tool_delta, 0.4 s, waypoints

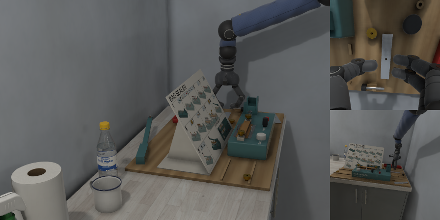R 269 591 1764, 0 100 -1, -95 1 32, 29, tips 0 -27 159, 15 25 161, -15 25 160. Base. Camera 657, -1 32 95, 100 3 0

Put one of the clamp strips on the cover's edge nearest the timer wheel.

R489503519500499500499t500500501i500500500m500500500 B500500500
